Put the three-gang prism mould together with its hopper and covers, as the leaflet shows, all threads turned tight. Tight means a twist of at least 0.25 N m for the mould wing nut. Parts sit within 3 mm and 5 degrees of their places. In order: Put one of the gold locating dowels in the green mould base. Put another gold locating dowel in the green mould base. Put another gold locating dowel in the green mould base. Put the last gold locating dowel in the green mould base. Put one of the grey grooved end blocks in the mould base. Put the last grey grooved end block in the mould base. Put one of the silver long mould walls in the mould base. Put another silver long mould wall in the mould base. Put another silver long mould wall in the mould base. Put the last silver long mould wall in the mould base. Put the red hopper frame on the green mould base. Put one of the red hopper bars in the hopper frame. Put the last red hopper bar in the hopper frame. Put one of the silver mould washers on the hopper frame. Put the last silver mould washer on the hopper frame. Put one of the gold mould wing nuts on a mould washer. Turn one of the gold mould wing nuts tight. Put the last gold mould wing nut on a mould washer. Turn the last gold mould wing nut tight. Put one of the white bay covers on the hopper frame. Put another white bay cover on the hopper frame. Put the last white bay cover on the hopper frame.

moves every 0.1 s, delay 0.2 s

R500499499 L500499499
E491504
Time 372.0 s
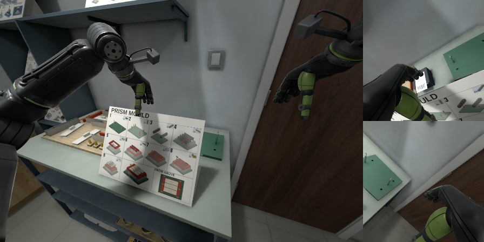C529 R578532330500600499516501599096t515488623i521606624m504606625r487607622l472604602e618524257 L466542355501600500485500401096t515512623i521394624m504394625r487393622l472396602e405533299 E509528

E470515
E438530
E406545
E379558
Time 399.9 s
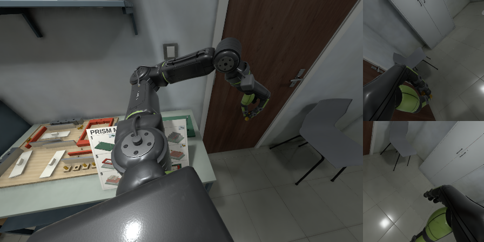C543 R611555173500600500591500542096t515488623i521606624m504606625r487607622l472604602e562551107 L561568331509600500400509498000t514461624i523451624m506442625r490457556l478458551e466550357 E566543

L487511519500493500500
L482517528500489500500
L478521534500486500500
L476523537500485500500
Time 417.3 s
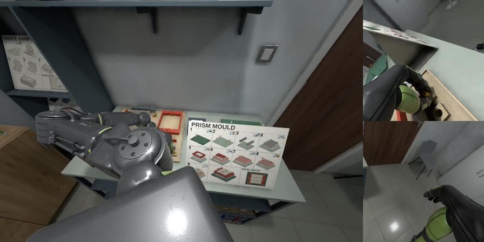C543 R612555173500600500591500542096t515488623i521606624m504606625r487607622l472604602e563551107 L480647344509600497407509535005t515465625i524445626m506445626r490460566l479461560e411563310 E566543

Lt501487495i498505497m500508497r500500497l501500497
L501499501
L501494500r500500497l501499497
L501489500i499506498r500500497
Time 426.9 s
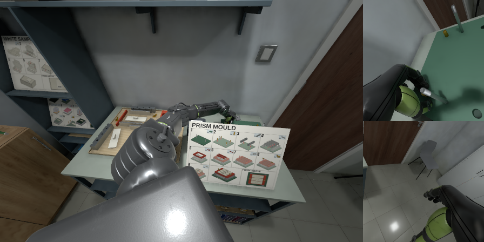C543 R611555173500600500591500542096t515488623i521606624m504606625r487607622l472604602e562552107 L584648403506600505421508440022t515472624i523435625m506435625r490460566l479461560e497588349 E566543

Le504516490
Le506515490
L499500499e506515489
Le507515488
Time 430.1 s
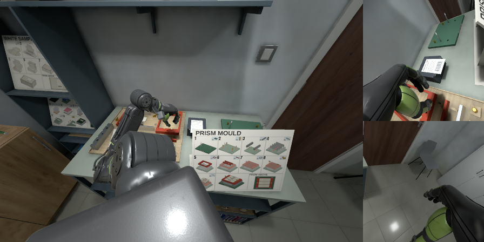C543 R612555173500600500591500542096t515488623i521606624m504606625r487607622l472604602e563551108 L482613358507600505422509438022t515471624i523435625m506435625r490460566l479461560e433613293 E566543

L457527481
L458527481500499501500
L461528483
L466531485499500500500
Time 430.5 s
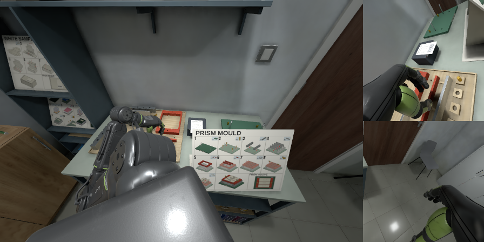C543 R612555173500600500591500542096t515488623i521606624m504606625r487607622l472604602e563551108 L466623350507600506423509437022t515471624i523435625m506435625r490460566l479461560e433613271 E566543

L475530489499500500500e510502478
L488526495
L497517500
L500507501
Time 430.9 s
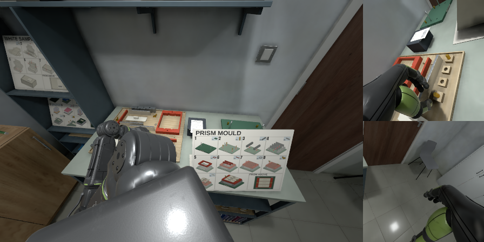C543 R612555173500600500591500542096t515488623i521606624m504606625r487607622l472604602e563551108 L455636346507600506423509437022t515471624i523435625m506435625r490460566l479461560e437614261 E566543

L501501501
hold
hold
hold
hold
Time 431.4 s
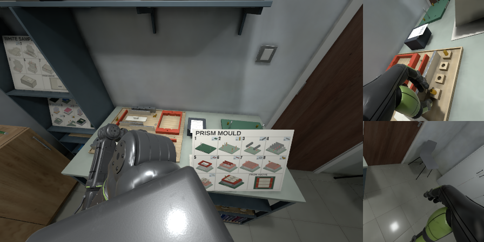C543 R612555173500600500591500542096t515488623i521606624m504606625r487607622l472604602e563552108 L454638345507600505423508437022t515471624i523435625m506435625r490460566l479461560e437614260 E566543

L501500502
L502501503
hold
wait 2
L505503502500500499500e498497498
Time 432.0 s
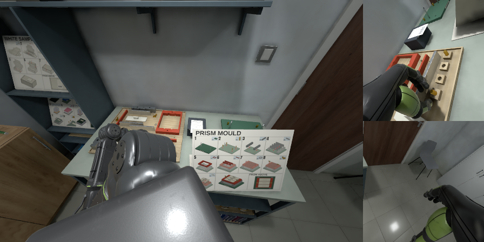C543 R612555173500600500591500542096t515488623i521606624m504606625r487607622l472604602e563552108 L455638346507600505423508437022t515471624i523435625m506435625r490460566l479461560e437615261 E566543

L510508503501501498500e495495496
L508513503e493493494
L504516502e493492494
L502515501e495493495
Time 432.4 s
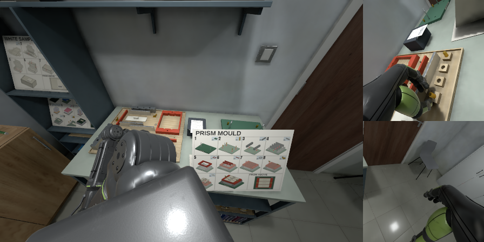C543 R612555173500600500591500542096t515488623i521606624m504606625r487607622l472604602e563552108 L458642347508599506423510437022t515471624i523435625m506435625r490460566l479461560e435613259 E566543

L501512500e497496496
L501507500e498498497
L501502501
hold
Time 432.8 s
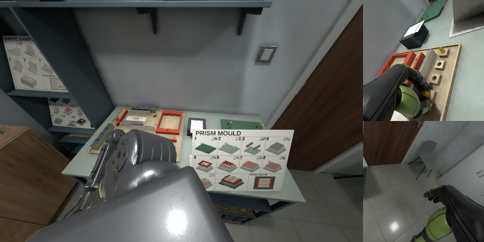C543 R612555173500600500591500542096t515488623i521606624m504606625r487607622l472604602e563552108 L458647347509599506423510437022t515471624i523435625m506435625r490460566l479461560e433611258 E566543

hold
Lt500496500i500504500m500504500
hold
Li500504500m500505500
Lt500497500i500504500m500505500
Lt500497500i500504500m500505500
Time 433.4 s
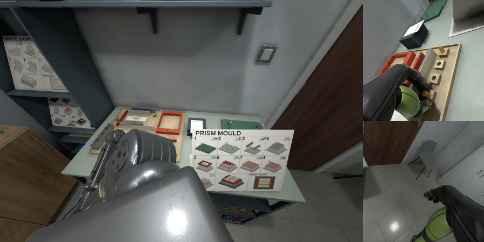C543 R612555173500600500591500542096t515488623i521606624m504606625r487607622l472604602e563552108 L458647347509599506423511437015t515468624i523438625m506438625r490460566l479461560e433611258 E566543

Lt500497500i500504500m500505500
Lt500497500i500504500m500505500
Lt500497500i500504500m500499500
Lt500501500i500502500m500501499
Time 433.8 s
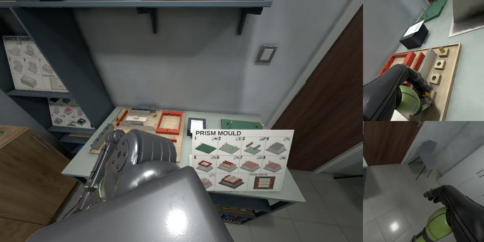C543 R612555173500600500591500542096t515488623i521606624m504606625r487607622l472604602e563552108 L458647347509599506423511437007t515465624i524443625m506444626r490460566l479461560e433611258 E566543

Lt500494498i499502499m500504498r500500499l500499499
Lt501489496i499504498m500507497r500500497l501500497
Lt501488496i499504498l501500497
L500499501i499505498m499506498r500500497l501499497
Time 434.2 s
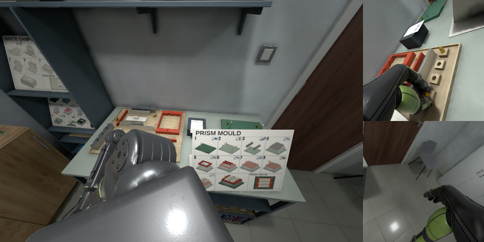C543 R612555173500600500591500542096t515488623i521606624m504606625r487607622l472604602e563552108 L458647347509599506423511437004t515464624i523444625m506445625r490460565l479461559e433611258 E566543

L500494501r500500497l501500497
L500488501r500500497l500500498e491492500
L501483501r500500497l500500498e489490500
L502478502500501500500
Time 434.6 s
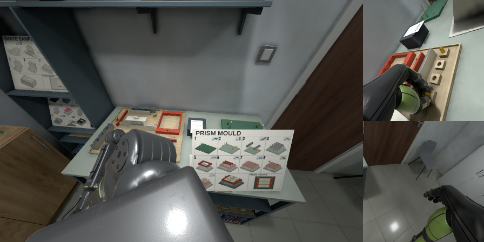C543 R612555173500600500591500542096t515488623i521606624m504606625r487607622l472604602e563552108 L458645347509599506423511437003t516463623i524444625m506446625r490460561l479461555e432609258 E566543

L504470506500504500500r500499497l500499498
L507464512500508500500
L511466517500513500500
L514471521499517500500t500491497i499506498r500499498l500499499
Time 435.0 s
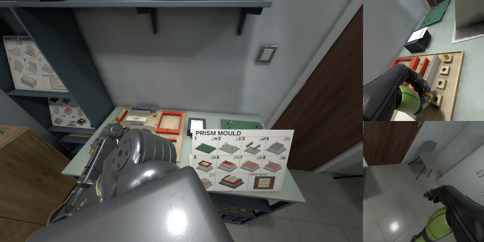C543 R612555173500600500591500542096t515488623i521606624m504606625r487607622l472604602e563552108 L459634348509599506420510441003t516463623i524444625m505446625r490459558l479460553e425604264 E566543

L515474522499518500500e491494549
L514474522500518500500e501501550
L515474522500518500500r499498499l500499499e505501550
L515474521500518500500
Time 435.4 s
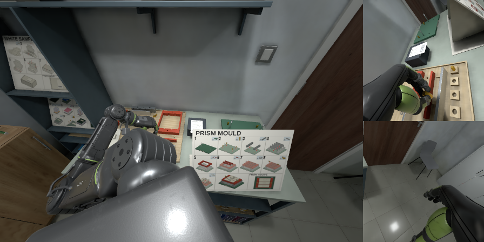C543 R612555173500600500591500542096t515488623i521606624m504606625r487607622l472604602e563552108 L465620357510599503407510466002t516463623i524445625m505446625r490458556l478459552e421601284 E566543

L515474521500518500500
L515474521500518500500
L515474521500518500500
L515474521500518501500t500489497i498506498e505474542
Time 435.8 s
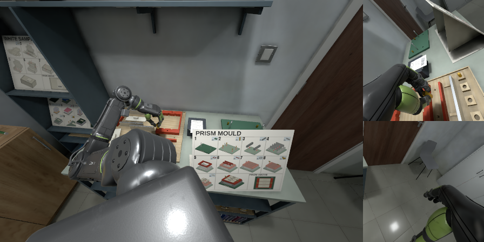C543 R612555173500600500591500542096t515488623i521606624m504606625r487607622l472604602e563552107 L470610365510599501401510490002t516463623i524445625m505446625r490457556l478458551e422595305 E566543

L515474521500518501500t500487496i498507497m500505497e507470541
L515474520500518500500t500486495i498508497m500506497
L515474520500517500500
L515474520500517500500t500486495i498509497m500507497
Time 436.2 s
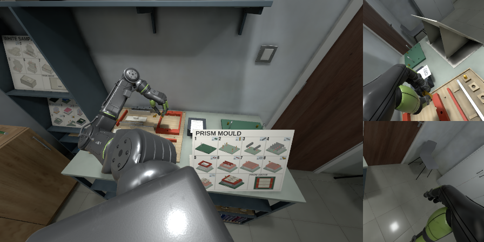C543 R612555173500600500591500542096t515488623i521606624m504606625r487607622l472604602e563552107 L476598374509600498402509518002t515462624i524444625m506446625r490457556l478458551e425583324 E566543

L515474520501518501500t500491497i499507497m500505498
L515474520501518501500
L515479519500517500500
L513487517500515500500i498506498
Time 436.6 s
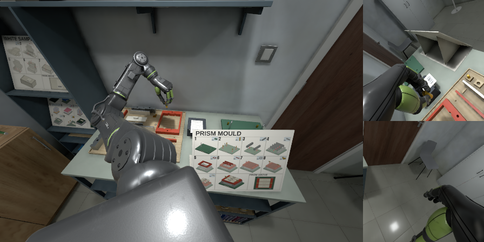C543 R611555173500600500591500542096t515488623i521606624m504606625r487607622l472604602e563552107 L482587383508600496410509544002t515462624i524445625m506446625r490457556l478458551e435571339 E566543

L508501511500510501500
L504512504501505501500
L501510500
hold
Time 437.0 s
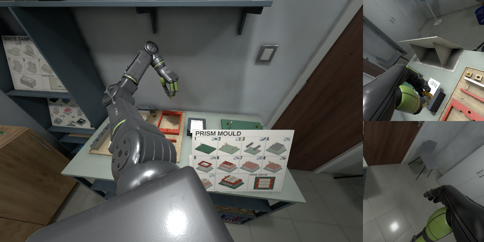C543 R611555173500600500591500542096t515488623i521606624m504606625r487607622l472604602e562552107 L487586389507600495421508560002t515463624i524444625m506446625r490457556l478458551e441564345 E566543

hold
hold
hold
hold
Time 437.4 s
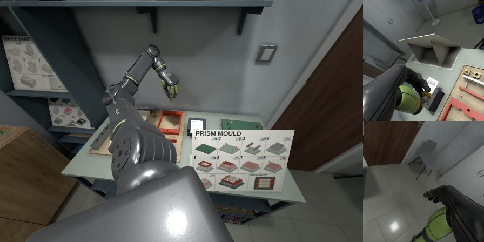C543 R611555173500600500591500542096t515488623i521606624m504606625r487607622l472604602e563552107 L487586389507600495421508560002t515463624i524444625m506446625r490457556l478458551e441564345 E566543

hold
L500499498
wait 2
L501498499
hold
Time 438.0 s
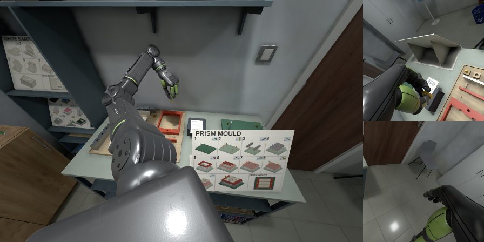C543 R611555173500600500591500542096t515488623i521606624m504606625r487607622l472604602e563552107 L487586389507600495421508560002t515463624i524444625m506446625r490457556l478458551e441565345 E566543

B503499499
L500499499 B512494495
B524488490
B536482485
B545477481
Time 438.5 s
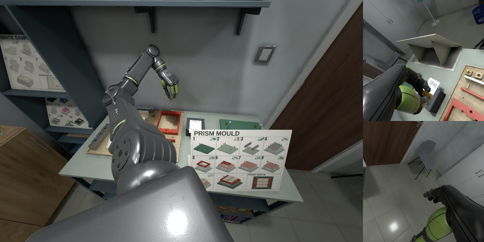C543 R612554173501600500591499542096t515488623i521606624m504606625r487607622l472604602e565552107 L488587389507600495421509560002t515463624i524444625m506446625r490457556l478458551e444565345 E566543

B551474478
B553473478
B551474479
B546476480
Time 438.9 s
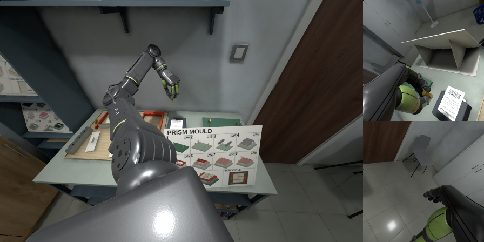C543 R612555173499600500591500542096t515488623i521606624m504606625r487607622l472604602e559552107 L487586389506600495421508560002t515463624i524444625m506446625r490457556l478458551e436565344 E566543

B539480483
B529486488
L496499499500500499500 B517492493
Lt499491497i498508497m500504498 B508496497
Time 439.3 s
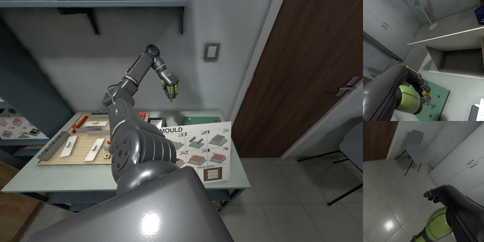C543 R611556173499600500591501542096t515488623i521606624m504606625r487607622l472604602e560552107 L486586389506600495421508560002t515462624i524444625m506446625r490457556l478458551e439565345 E566543

B510496496
B521493491
L506499501 B534488486
B544484482
